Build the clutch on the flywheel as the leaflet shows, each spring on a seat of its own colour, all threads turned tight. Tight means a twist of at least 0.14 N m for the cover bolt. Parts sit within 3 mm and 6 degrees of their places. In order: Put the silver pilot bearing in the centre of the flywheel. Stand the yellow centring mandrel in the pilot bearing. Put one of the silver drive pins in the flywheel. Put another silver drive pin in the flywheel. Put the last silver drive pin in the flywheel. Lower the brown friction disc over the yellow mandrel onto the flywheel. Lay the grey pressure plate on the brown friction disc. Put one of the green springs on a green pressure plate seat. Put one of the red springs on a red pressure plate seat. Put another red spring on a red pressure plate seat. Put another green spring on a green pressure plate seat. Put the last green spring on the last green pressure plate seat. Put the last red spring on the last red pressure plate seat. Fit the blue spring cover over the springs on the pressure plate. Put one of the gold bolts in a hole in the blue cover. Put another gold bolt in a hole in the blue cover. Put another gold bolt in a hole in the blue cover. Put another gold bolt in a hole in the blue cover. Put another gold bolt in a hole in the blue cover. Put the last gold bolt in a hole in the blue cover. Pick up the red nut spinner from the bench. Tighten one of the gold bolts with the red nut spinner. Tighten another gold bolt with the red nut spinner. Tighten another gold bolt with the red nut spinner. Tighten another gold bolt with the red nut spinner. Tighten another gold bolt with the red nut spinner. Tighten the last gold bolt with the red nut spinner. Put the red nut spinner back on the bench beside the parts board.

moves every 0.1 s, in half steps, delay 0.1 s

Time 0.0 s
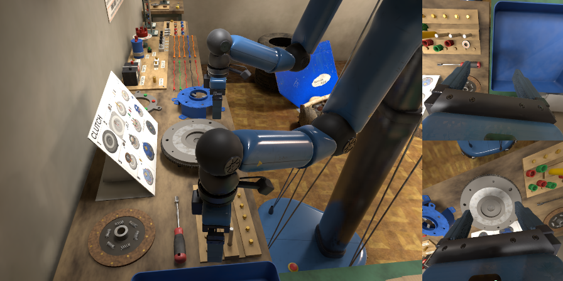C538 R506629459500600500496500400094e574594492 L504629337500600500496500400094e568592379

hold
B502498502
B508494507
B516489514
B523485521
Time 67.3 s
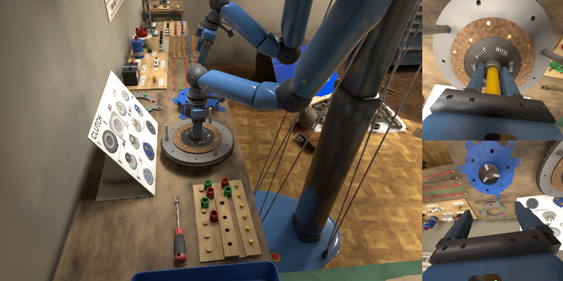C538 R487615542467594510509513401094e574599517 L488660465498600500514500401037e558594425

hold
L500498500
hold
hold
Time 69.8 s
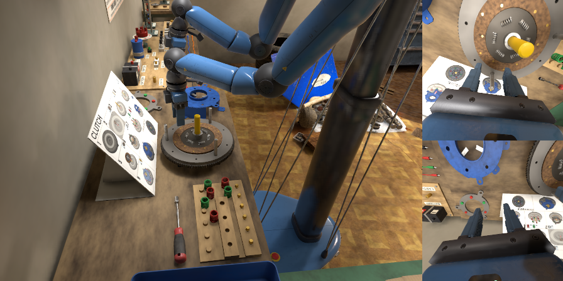C538 R460621527479598501532508406047e545595521 L470647469499600499534500406049e541587433

B520458486
B523450484
B525446482
B526446482
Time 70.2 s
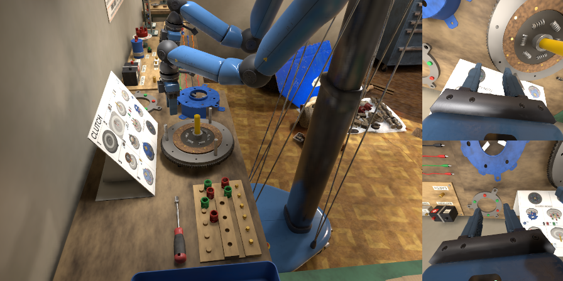C538 R453621548479598502528508404047e538595539 L461648490499600499531500405049e530587451

B524450484
B520457486
B516467489
B511478492
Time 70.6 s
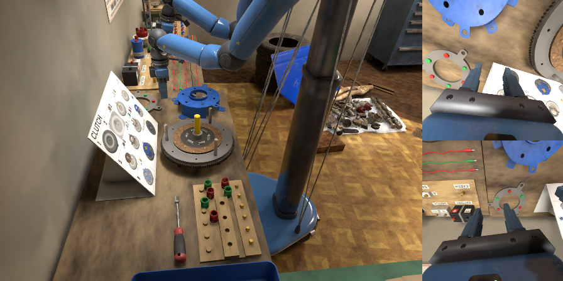C538 R444622578479598502523507403047e529595564 L449648520499600499526499403049e517587476

B505490496
hold
hold
hold
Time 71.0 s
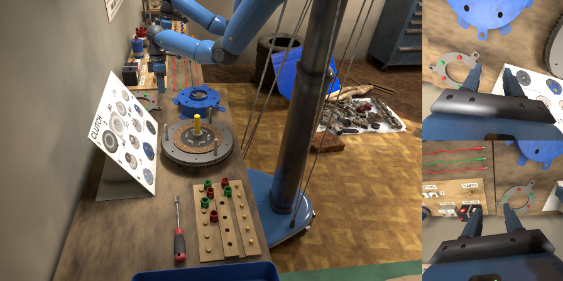C538 R442621586479598503522507403047e526595570 L446648528499600499524499403049e513587483

hold
hold
hold
hold
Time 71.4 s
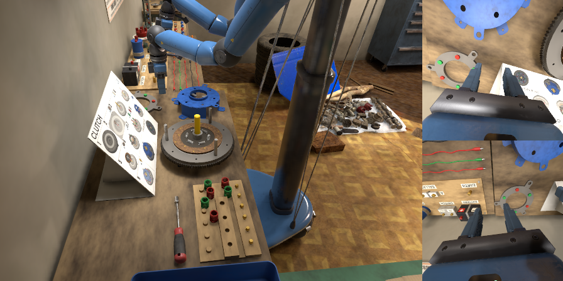C538 R442621584479598503522508403047e527595570 L447648526499600499524500403049e514587483

hold
hold
R481502488501496497500 L485486501500494500500
R456508480500490494500 L464472511500486500500
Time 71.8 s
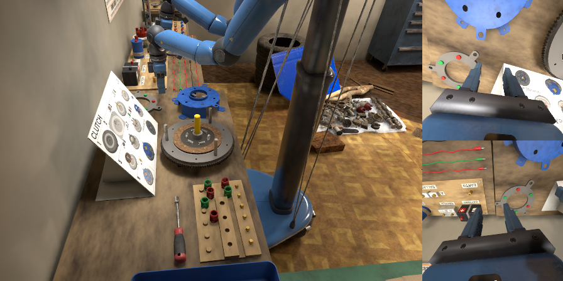C538 R442621585479598503522508403047e526595570 L446648527499600499524499403049e513587483

R430514472500484489500 L441458519502478499500
R408520463500478487500 L426450525502474499500
R398520459499476485500 L420444525500472500500
R399518458500476487500 L425446523500472500500
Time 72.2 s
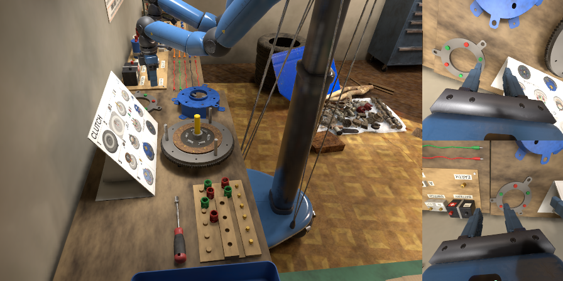C538 R428624579486599501534506406047e512590570 L435639530499600500539500408049e503579488

R408514459500478489500 L446458515502478499500
R418512462500480489500 L467470510502486499500
R433510469501484491500 L483482506500492500500
R451506477500488494500
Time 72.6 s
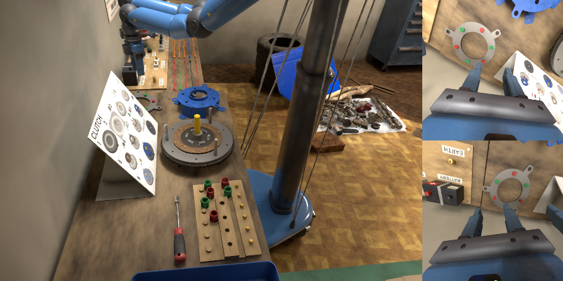C538 R407628570497600500549502413047e489575567 L422630534500600500553500415049e491566494

R472504489499492498500
R490500495
R500500500500500500500
hold
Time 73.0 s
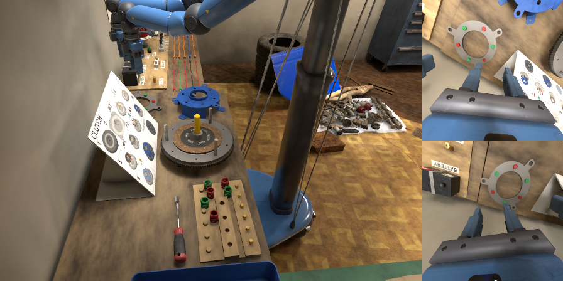C538 R400629567500600500555500416047e480565566 L421629535500600500555500416049e490564494

hold
hold
hold
hold
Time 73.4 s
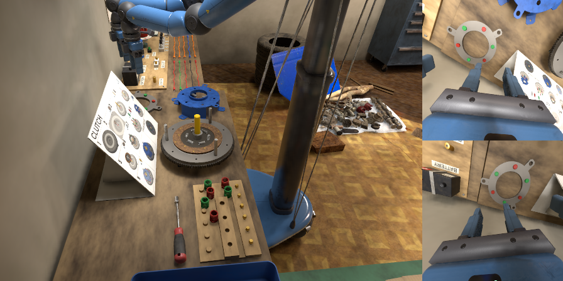C538 R400629567500600500554500416047e480565566 L421629535500600500555500416049e490564494

L498500501
hold
hold
hold
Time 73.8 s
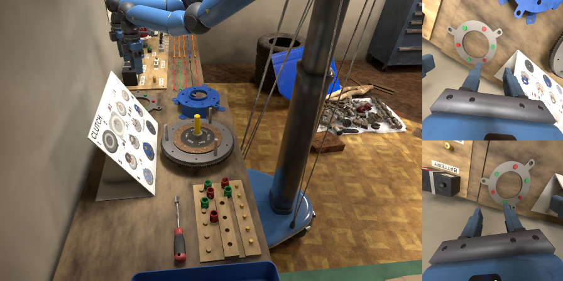C538 R400629567500600500554500416047e480565566 L421629535500600500555500416049e490564494

R499504498 L500504500
R499512498e500512500 L500512500e502516499
R500524500e500528500 L500524500e502530499
R500536500e502540499 L502536499e502540499
R500544500e500542500 L500544500e502542499
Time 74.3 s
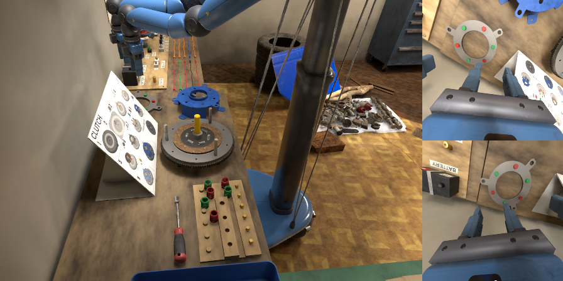C538 R400632567500600500554500416047e480568566 L421633535500600500555500416049e490567494

R500552500e500542500 L500552500e500542500
R500550500e500542500 L500550500e500542500
R500544500e500542500 L500544500e500542500
R500540500e500542500 L500542500e500544500
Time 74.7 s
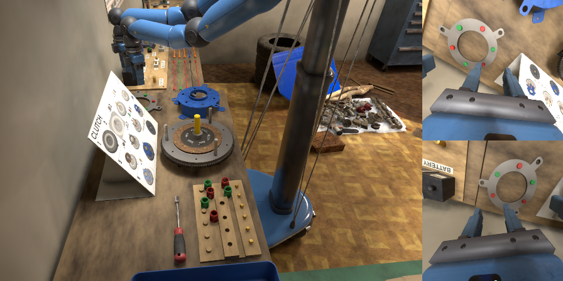C538 R400643567500600500554500416047e480577566 L421644535500600500554500416049e489576494

R502540499e502544499 L500540500e502544499
R502540499e502544499 L502540499e502544499
R500540500e500542500 L502540499e502542499
R500540500e500542500 L500540500e500542500
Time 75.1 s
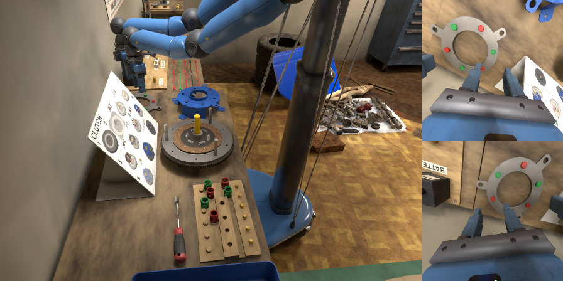C538 R400653567500600500554500416047e480587566 L421653535500600500554500416049e490586494

R500542500e500542500 L500542500e500542500
R500544500e500542500 L500544500e500542500
R500542500e500542500 L500542500e502544499
R502540499e502544499 L500540500e502544499
